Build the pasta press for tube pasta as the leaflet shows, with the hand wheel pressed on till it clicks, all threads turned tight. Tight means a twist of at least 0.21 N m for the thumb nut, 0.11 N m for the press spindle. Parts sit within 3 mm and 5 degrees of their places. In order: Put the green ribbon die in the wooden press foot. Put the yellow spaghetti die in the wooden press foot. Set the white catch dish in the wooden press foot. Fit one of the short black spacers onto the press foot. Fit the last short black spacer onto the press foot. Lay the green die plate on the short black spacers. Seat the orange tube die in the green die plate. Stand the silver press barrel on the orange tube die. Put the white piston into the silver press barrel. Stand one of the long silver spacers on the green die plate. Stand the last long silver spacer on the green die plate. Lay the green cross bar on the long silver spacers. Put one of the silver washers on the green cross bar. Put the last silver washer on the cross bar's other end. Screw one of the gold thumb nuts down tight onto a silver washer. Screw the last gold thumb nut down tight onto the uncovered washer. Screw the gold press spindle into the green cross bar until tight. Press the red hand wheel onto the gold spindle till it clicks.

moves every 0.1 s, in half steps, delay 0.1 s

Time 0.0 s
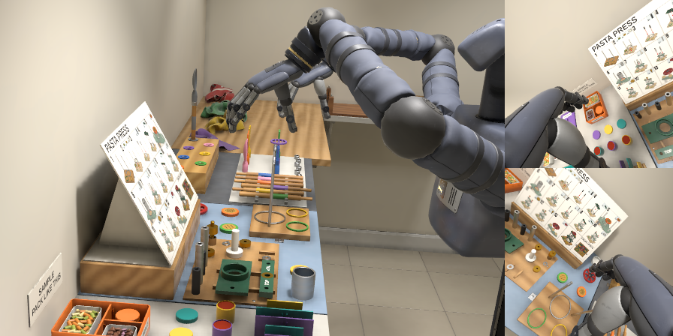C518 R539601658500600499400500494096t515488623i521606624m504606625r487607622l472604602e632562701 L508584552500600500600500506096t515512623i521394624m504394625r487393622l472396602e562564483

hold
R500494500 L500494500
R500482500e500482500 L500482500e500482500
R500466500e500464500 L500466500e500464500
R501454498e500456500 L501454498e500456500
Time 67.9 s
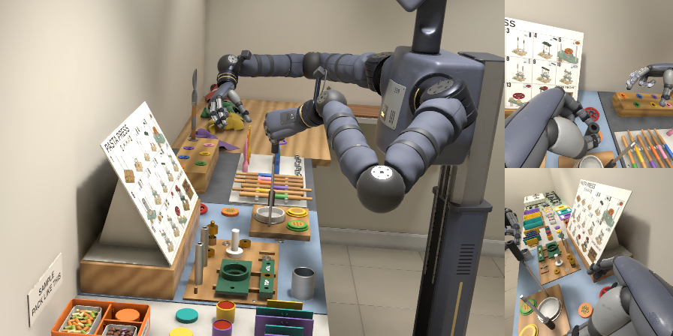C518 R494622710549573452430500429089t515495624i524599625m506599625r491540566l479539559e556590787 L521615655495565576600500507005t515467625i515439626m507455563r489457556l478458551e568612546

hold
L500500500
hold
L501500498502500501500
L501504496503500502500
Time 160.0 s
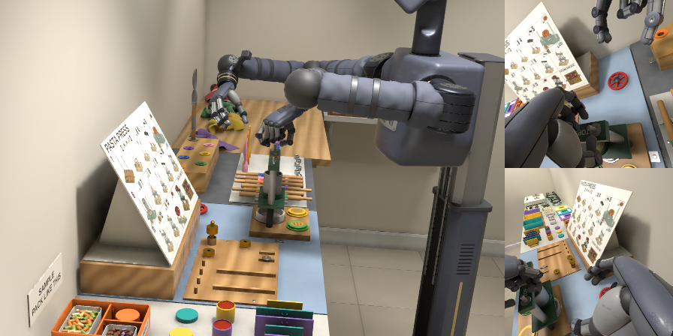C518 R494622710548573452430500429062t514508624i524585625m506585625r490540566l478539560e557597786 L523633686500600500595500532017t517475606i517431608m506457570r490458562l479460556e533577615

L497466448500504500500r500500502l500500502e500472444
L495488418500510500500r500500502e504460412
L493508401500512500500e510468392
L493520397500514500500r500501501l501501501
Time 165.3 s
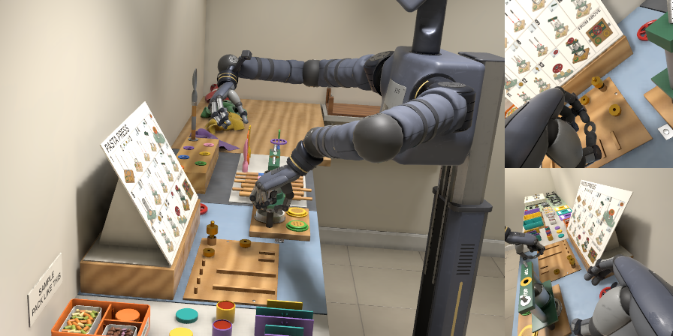C518 R494622710548573452430500429062t514508624i524585625m506585625r490540566l478539560e557597786 L519655622500600500600500494007t518469607i518438608m506456565r490459558l479459553e562585543

L505422572e446454557
L506424575
L505428579
L505434582
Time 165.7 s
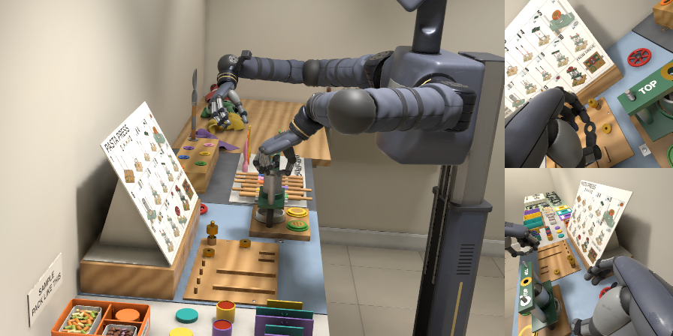C518 R494622710548573452430500429062t514508624i524585625m506585625r490540566l478539560e557596786 L520637639500600500600500494008t518469607i518438608m506456565r490459558l479459552e551575555

L506446578e460468572
L505466569e467474566
L503494545e478494549
L503514522e487506523
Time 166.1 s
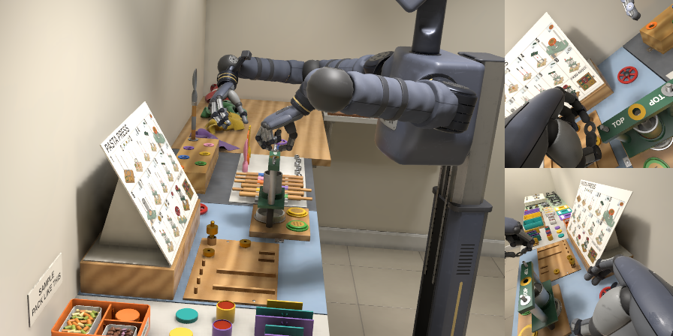C518 R494622710548573452430500429062t514508624i524585625m506585625r490540566l478539560e557597786 L521628655500600499600500494008t518469607i518438608m506456565r490459557l479459552e542569572

L500514507
L500506500502502501500
hold
hold
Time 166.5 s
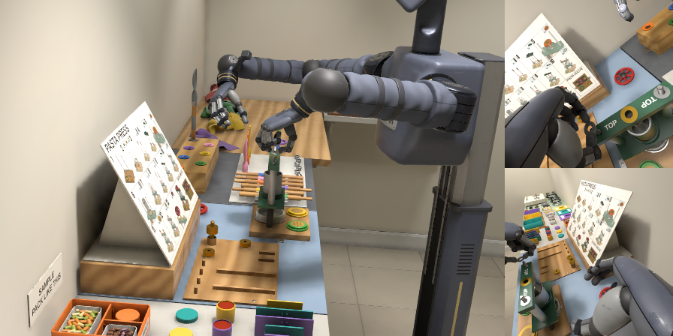C518 R493622710548573452430500429062t514508624i524585625m506585625r490540566l478539560e557597786 L521630656500600500600500493008t518469607i518438608m506456565r490459557l479459552e540570575

L500502500
L498504499
L498510499498500499500
L500516497t499496498r499499500
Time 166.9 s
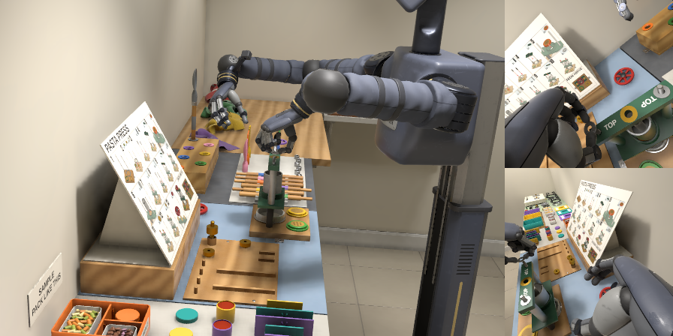C518 R494622710548573452430500429062t514508624i524585625m506585625r490540566l478539560e557597786 L521631656500600500600500493008t518469607i518438608m506456565r490459557l479459552e540570574

L501518498
L500518500
L500518500
L500516500
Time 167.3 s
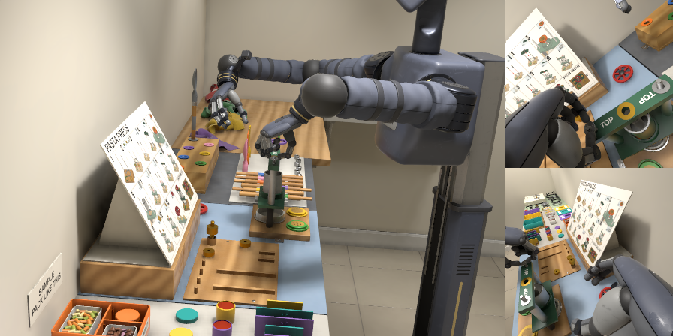C518 R494622710548573452430500429062t514508624i524585625m506585625r490540566l478539560e557597786 L521635656500600499600500493007t517469607i518438608m506456565r490458558l479459552e539572575

L500514500
L500512500
hold
L501502498
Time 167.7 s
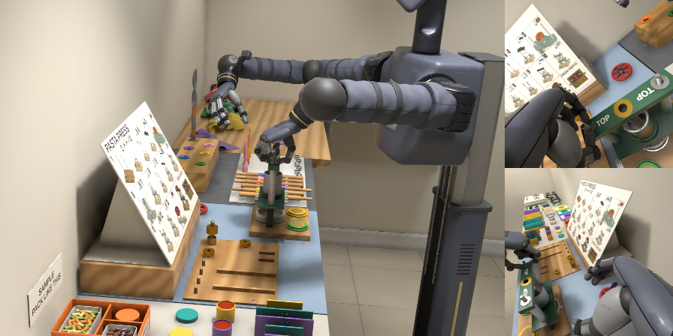C518 R494622710548573452430500429062t514508624i524585625m506585625r490540566l478539560e557597786 L521638656500600499600500493007t517469607i518438608m506456565r490458558l479459552e539574575

hold
hold
L500500500t500497499i501504499
Lt500499500i500501500
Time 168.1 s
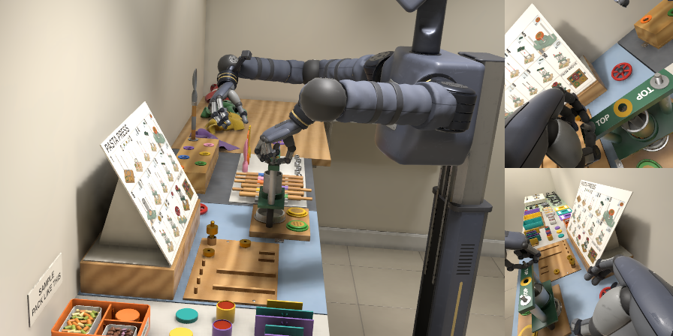C518 R494622710548573452430500429062t514508624i524585625m506585625r490540566l478539560e557597786 L521638656500600499600500493007t517469607i518438608m506456565r490458558l479459552e539575575

L500498500t500501500i500499500
L500496500t500502500i499497500
L500484500t500504500i500496500
L500468500t500506500i499494500m500501504r500502503l500501503
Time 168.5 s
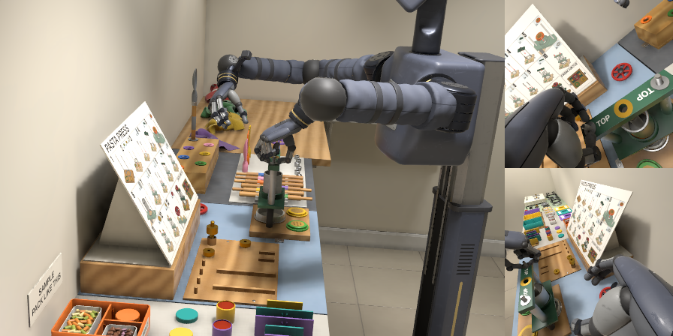C518 R494622710548573452430500429062t514508624i524585625m506585625r490540566l478539560e557597786 L521637656500600499600500493010t517471607i518436608m506456565r490458558l479459552e539574575

L501446498t500504500m500500506r501503504e507464498
L501434498m500500506r500501506e509454494
L502442501m500500505l500500502
L500460500r500499503
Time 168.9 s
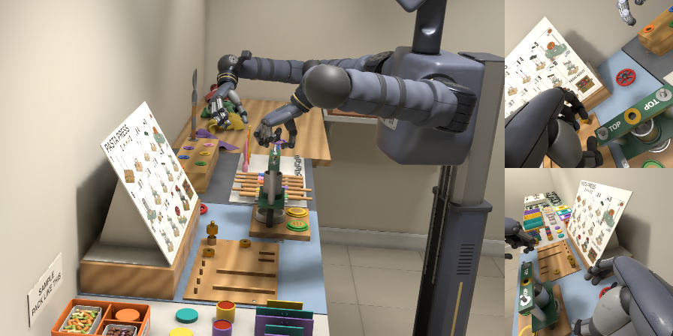C518 R494622710548573452430500429062t514508624i524585625m506585625r490540566l478539560e557597786 L521625656500600499600500493017t517475607i517431608m506456571r490460563l478460555e540567574

L500480500m500500502r500500502l500500502
Lr500500502
Ll500500502
hold
hold
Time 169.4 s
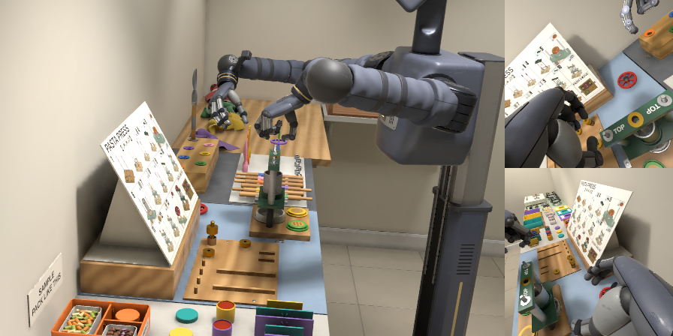C518 R494622710548573452430500429062t514508624i524585625m506585625r490540566l478539560e557597786 L521621656500600499600500493017t517475607i517431608m506456574r490460566l478460558e541565574

Lt500502504i499496506m500500505l501501501
Lt500511513i500485515m499496523
Lt500525517i501472516m498473543
Lt500531511i504470508m500448543
Lt499523503i506484502m501445525
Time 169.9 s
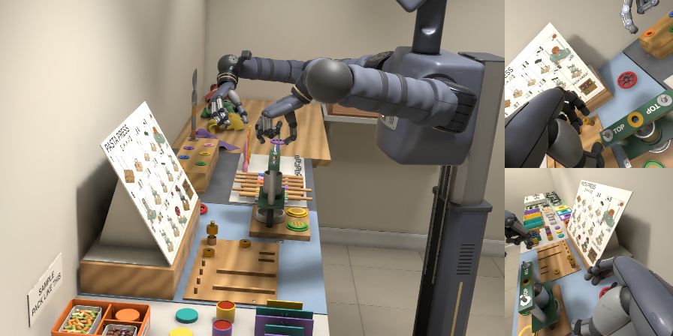C518 R494622710548573452430500429062t514508624i524585625m506585625r490540566l478539560e557597786 L521621656500600499600500493041t517488621i517413624m505451601r490460566l479461559e541565574

Lt498512499i506493499m502467506
Lt498505499m501484500
hold
Lm500497500
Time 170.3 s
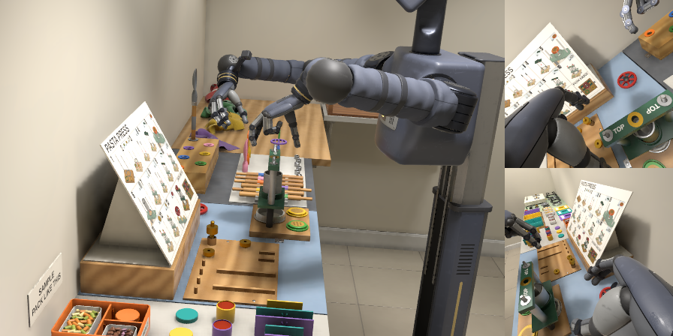C518 R494622710548573452430500429062t514508624i524585625m506585625r490540566l478539560e557597786 L521621656500600499600500493096t516511623i523395625m506397625r490460566l479461559e541565574

L498502499t500496501i500506501m500504499
L494512491t500488502i500514501m500512500
L489526479t500484501i500513500m500512500
L481546465502502501500t500487500i500511500m500512500
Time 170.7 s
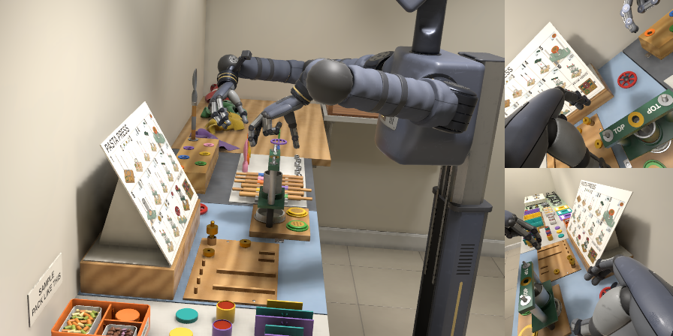C518 R494622710548573452430500429062t514508624i524585625m506585625r490540566l478539560e557597786 L520622656500600499600500493092t515507624i524403626m506399625r490460566l479461559e541565573

L474562455502506501500t500491500i500511500m500512500
L472570448500508500500t500487500i500512500m500512500e524540445
L470574447500506500500t500487500i500511500m500512500e526538449
L471576450500506500500t500497500i500501500m500501500e526540457
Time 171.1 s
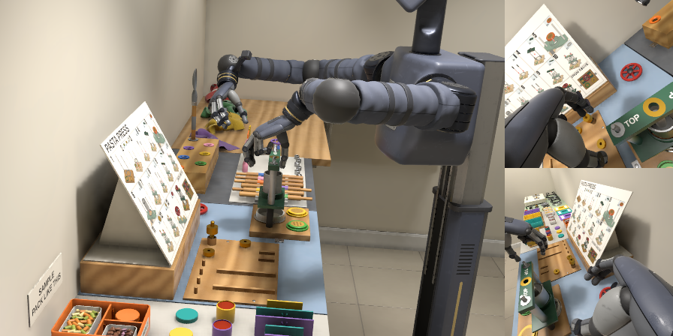C518 R493622710548573452430500429062t514508624i524585625m506585625r490540566l478539560e557597786 L515635646500600500599500489059t515491625i524418626m506416625r490460566l479461559e545573564

L472578451500506500500t500489498i500505499m500506498r500500498l500500499e526544459
Re498500499 L472580451502508501500t500501500i500501500m500501500r500500499l500500501e528544463
L474582455502508501500t500491498i500507499m500507499r500500499l500500499e525542471
L479580461502506501500t500502501i500500501m500502501r500500501l500500501e519542482
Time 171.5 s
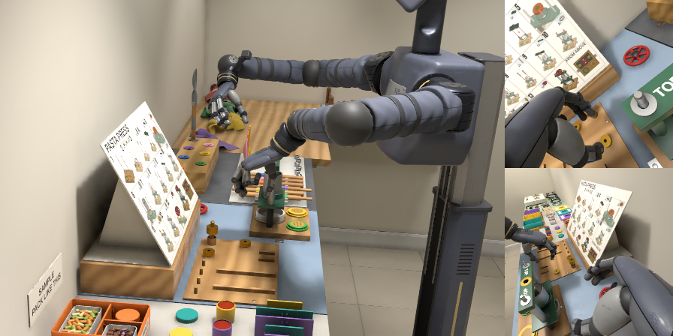C518 R494622710548573452430500429062t514508624i524585625m506585625r490540566l478539560e557597786 L509650637500600500599500485043t515481624i524424625m506422624r490460565l479461559e551583555

L483574472500504500500t500492499i500503500m500503500r500499500l501500500e512540491
L492556484500502500500t500503501i500498501m500499501r500500501e507532498
L496536495i500499500e503520500
L498518499i500498500e499512504
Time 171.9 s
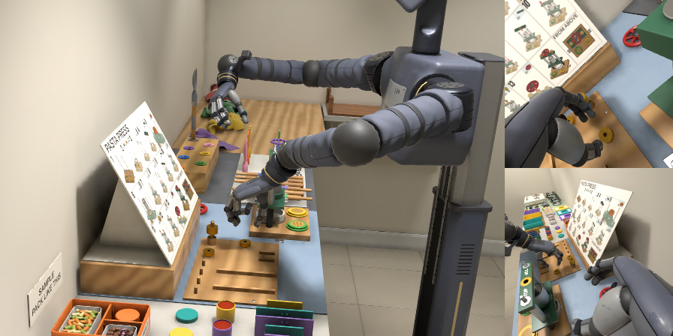C518 R493622710548573452430500429062t514508624i524585625m506585625r490540566l478539560e557597786 L505668629500600500598500481036t515477624i524427626m506425625r490459566l479461559e554591552

L500506500e499502502
hold
hold
hold
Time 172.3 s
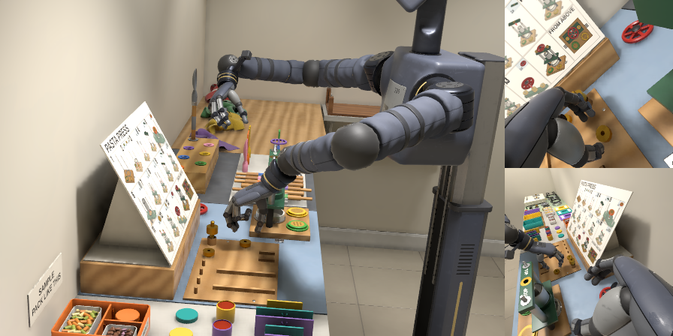C518 R494622710548573452430500429062t514508624i524585625m506585625r490540566l478539560e557597786 L505671629500600500598500481042t515481625i524425626m506424626r490460566l479461559e554592552

hold
L500512500
L500526500
L500536500
L500538500
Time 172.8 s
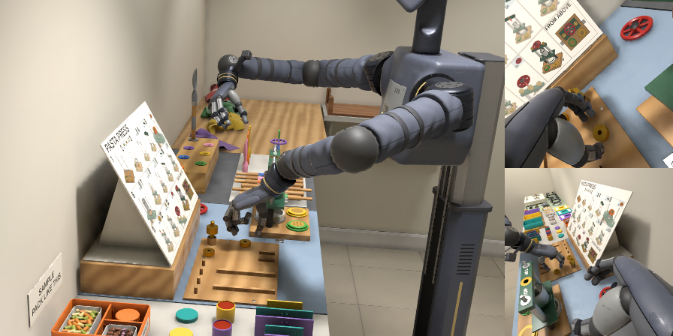C518 R494622710548573452430500429062t514508624i524585625m506585625r490540566l478539560e557597786 L505675629500600500598500481042t515481625i524425626m506424626r490460566l479461559e554594553

L500532500
L500522500
L500510500
hold
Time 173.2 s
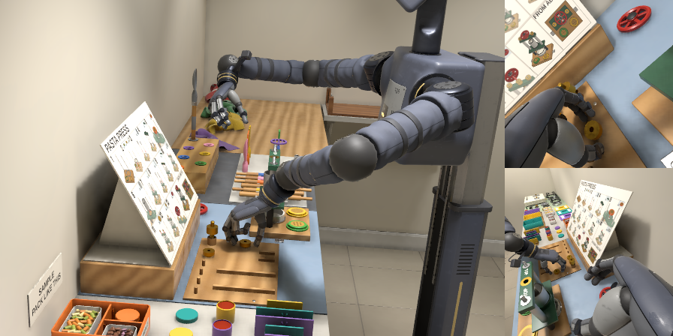C518 R494622710548573452430500429062t514508624i524585625m506585625r490540566l478539560e557597786 L505681629500600500598500481042t515481625i524425626m506424626r490460566l479461559e554599554

L500500500
hold
Lt500495500i500505500m500505500
Lt500494500m500506500
Lt500494500i500506500m500506500
Lt500495500i500506500m500506500
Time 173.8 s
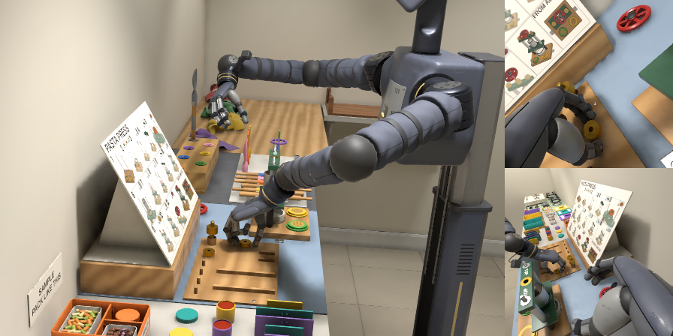C518 R494622710548573452430500429062t514508624i524585625m506585625r490540566l478539560e557597786 L505681629500600500598500481033t515477625i524429626m506429626r490460566l479461559e554599554

Lt500495500i500506500m500506500
Lt500495500i500506500m500506500
Lt500498499i500502499m500501499
Lt500490497i499504498m500504498r500500499l500500499
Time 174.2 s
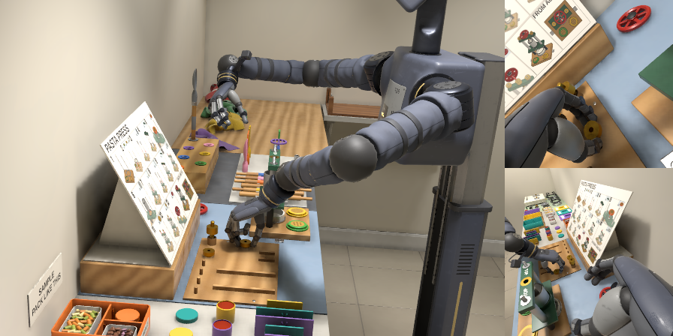C518 R494622710548573452430500429062t514508624i524585625m506585625r490540566l478539560e557597786 L505681629500600500598500481025t515474625i524435626m506435626r490460566l479461559e554599554

Lt501482495i499507498m500507497r500500497l500500497
Lt502479493i498510497m500509496
L500496500t502480494m500510496r500500497l501500497
L500480500i498511497r500500497
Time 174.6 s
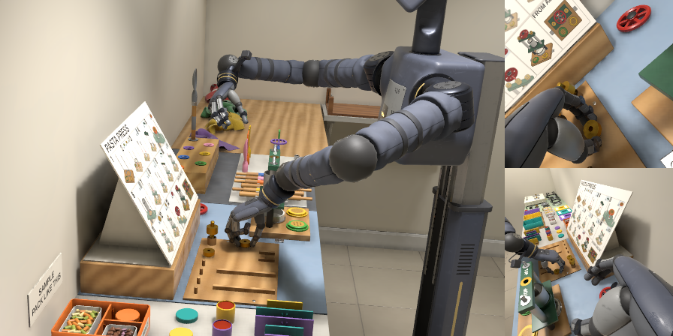C518 R494622710548573452430500429062t514508624i524585625m506585625r490540566l478539560e557597786 L505681629500600500598500481022t516471624i524434625m506435625r490460563l479461557e554599554

L500460500t501481494l501499498e498470493
L502436501r500500497l500500498e497454490
L499416504498498499500
L497402513498492499500r500499497l500500498
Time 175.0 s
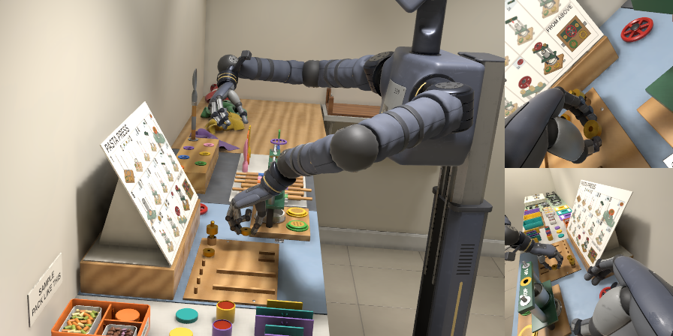C518 R493622710548573452430500429062t514508624i524585625m506585625r490540566l478539560e557597786 L505670629500600500598500481022t516471624i524435625m506435625r490460560l479460554e554593553

L497400523500488500500
L496404538500486500500e474450528
Re500498500 L495410552500484500500r499499499l500499499e465448546
L499420567500486500500e458456561
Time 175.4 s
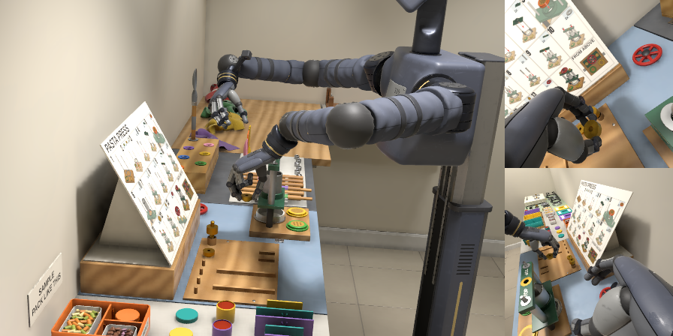C518 R494622710548573452430500429062t514508624i524585625m506585625r490540566l478539560e557597786 L504649635500600500600500490022t516471624i524435625m506435625r490459558l479460552e551582555

L503432578498486499500e454468576
L510444586500486500500r500499499l500499499e456472584
L517452589500486500500e460472595
L525456589500486500500e466474597
